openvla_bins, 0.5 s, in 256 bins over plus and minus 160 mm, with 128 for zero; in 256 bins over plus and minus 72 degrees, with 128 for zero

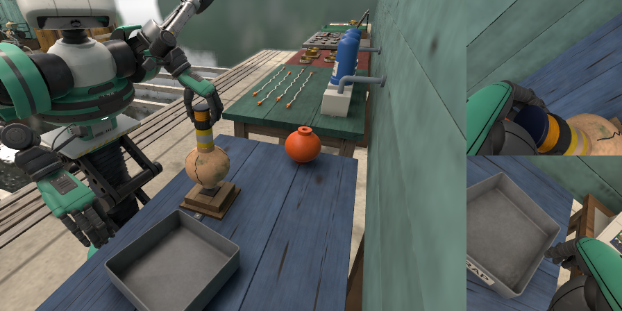R -318 152 585, -3 83 56, 86 31 -41, 96, tips 15 -12 123, 21 106 124, 4 106 125, -13 107 122, -28 104 102. L -89 -105 759, 3 84 53, -95 -15 28, 44, tips 15 -18 124, 21 -78 125, 4 -77 125, -12 -71 122, -28 -73 110. Base. Camera 1335, -3 -85 -53

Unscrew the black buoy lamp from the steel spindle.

128 128 128 128 128 128 255 128 128 128 128 128 128 128 128 128 128 128 128 128 128 128 130 127 129 125 40 71 77 128 126 127 128 130 127 128 129 128 128 128 128 128 128 128 128 128 128
